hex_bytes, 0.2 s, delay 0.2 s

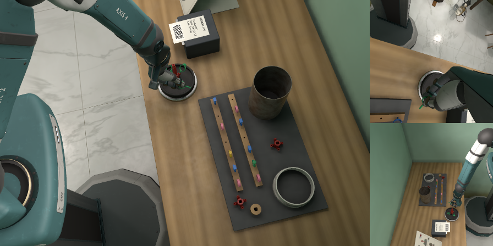R -81 836 440, 65 75 -9, -68 64 36, 0, tips 15 43 125, 24 53 126, 6 53 125. Base. Camera 945, -8 93 36, 100 8 0

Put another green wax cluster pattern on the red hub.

80286E7C27B975E655FFF800800800800800800800800800800800800
